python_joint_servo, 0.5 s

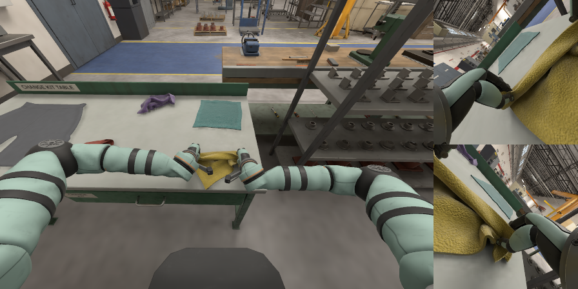R joints 59 44 -79 114 27 -94 124, 507 -99 226, 37 0 -93, 93 0 37, 0, tips 16 35 103, 19 48 106, 7 45 104. L joints 73 45 -87 114 42 -94 129, 508 86 246, 26 0 -96, -96 0 -26, 0, tips 13 -35 103, 18 -46 105, 5 -45 104. Torso joints 246. Base. Head 0 42. Camera 139 1 753, 66 0 -75, 0 -100 0
right.servo_j([1.034, 0.775, -1.381, 1.987, 0.470, -1.646, 2.170])
right.gripper.move(0.000)
right.move_thumb(0.016, 0.035, 0.103)
right.move_index(0.019, 0.048, 0.106)
right.move_middle(0.007, 0.045, 0.104)
left.servo_j([1.270, 0.783, -1.512, 1.989, 0.742, -1.633, 2.252])
left.gripper.move(0.000)
left.move_thumb(0.013, -0.035, 0.103)
left.move_index(0.018, -0.046, 0.105)
left.move_middle(0.005, -0.045, 0.104)
torso.move(0.246)
base.move(0.000, 0.000, 0.000)
head.move(0.001, 0.731)

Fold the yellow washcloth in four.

right.servo_j([1.040, 0.783, -1.365, 1.995, 0.555, -1.637, 2.138])
right.gripper.move(0.015)
right.move_thumb(0.012, 0.023, 0.105)
right.move_index(0.017, 0.054, 0.105)
right.move_middle(0.003, 0.055, 0.105)
left.servo_j([1.271, 0.784, -1.511, 1.992, 0.744, -1.636, 2.253])
left.move_thumb(0.018, -0.067, 0.083)
left.move_index(0.015, -0.023, 0.092)
left.move_middle(0.005, -0.034, 0.098)
head.move(-0.002, 0.731)
